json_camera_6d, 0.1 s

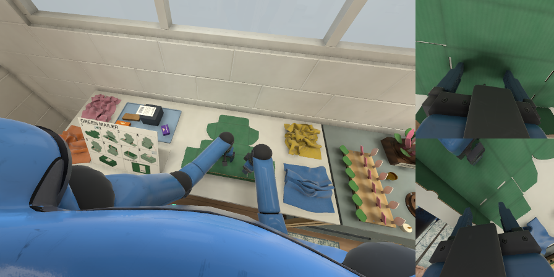R 217 149 844, 1 41 91, 69 -67 29, 62. L 89 116 963, 0 50 87, 97 19 -11, 94. Base. Head 13 60. Camera 905, 0 -50 -86
{"right": {"position": [0.217, 0.149, 0.844], "rotation": [-0.727, -0.624, 0.286, 0.687, -0.667, 0.290], "gripper": 0.062}, "left": {"position": [0.089, 0.116, 0.963], "rotation": [0.225, -0.845, 0.484, 0.974, 0.195, -0.113], "gripper": 0.094}, "base": [0.000, 0.000, 0.000], "head": [0.235, 1.046]}

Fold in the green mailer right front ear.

{"right": {"position": [0.232, 0.190, 0.816], "rotation": [-0.603, -0.736, 0.308, 0.798, -0.567, 0.207], "gripper": 0.029}, "left": {"position": [0.087, 0.124, 0.972], "rotation": [0.233, -0.841, 0.489, 0.972, 0.202, -0.116], "gripper": 0.094}, "base": [0.000, 0.000, 0.000], "head": [0.232, 1.045]}
